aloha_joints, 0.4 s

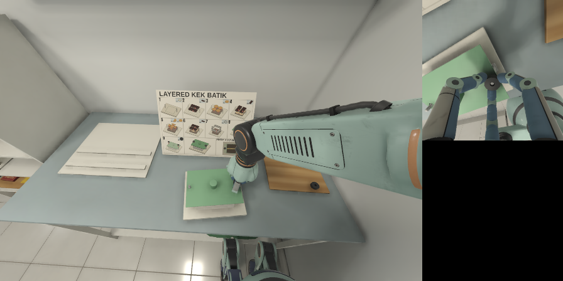R joints -25 -6 128 -6 47 168, 282 135 910, 0 0 -100, -75 -66 0, 23, tips 0 -20 147, 16 9 146, -19 9 147. Torso joints 154. Base. Camera 59 216 1400, 64 5 -76, 8 -100 0
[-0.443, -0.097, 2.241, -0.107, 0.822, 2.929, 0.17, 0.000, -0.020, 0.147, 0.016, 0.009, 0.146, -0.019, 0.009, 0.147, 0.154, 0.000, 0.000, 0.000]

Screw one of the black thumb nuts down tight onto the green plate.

[-0.444, -0.098, 2.242, -0.108, 0.824, 2.375, 0.22, 0.000, -0.024, 0.147, 0.020, 0.011, 0.146, -0.023, 0.012, 0.147, 0.154, 0.000, 0.000, 0.000]
